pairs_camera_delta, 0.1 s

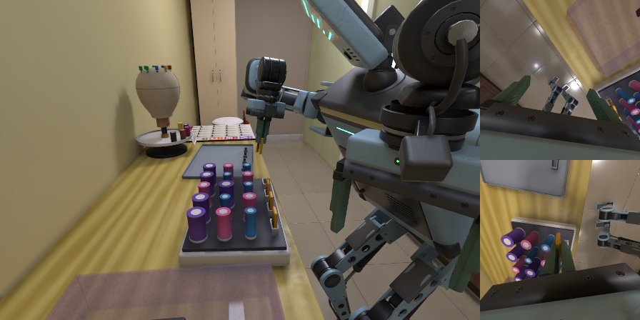R 67 -65 773, -12 95 27, 94 2 35, 7. L 169 95 273, 2 93 37, -69 -26 68, 110. Base. Camera 414, -2 -93 -38

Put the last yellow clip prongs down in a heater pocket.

R: position x=+7 y=+13 z=-28 rotation rx=-1.2 ry=+7.7 rz=+3.6 grip=-7 | L: position x=+0 y=+0 z=+0 | base forward=+0 left=+0 turn_left=+0.0
